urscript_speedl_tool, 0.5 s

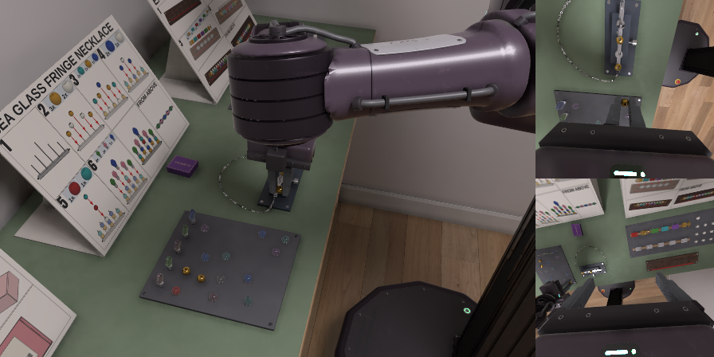R 9 363 981, 0 100 0, 35 0 94, 110. L 27 635 653, 0 100 -1, 97 0 -26, 13. Camera 724, 0 68 73, 100 -1 0

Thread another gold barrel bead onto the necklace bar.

speedl(in_tool([0.000, 0.002, 0.000, 0.00, 0.00, 0.00]), a=5) # right
rq_move(0) # right
speedl(in_tool([0.215, -0.026, -0.048, 0.00, 0.00, 0.00]), a=5) # left
rq_move(254) # left
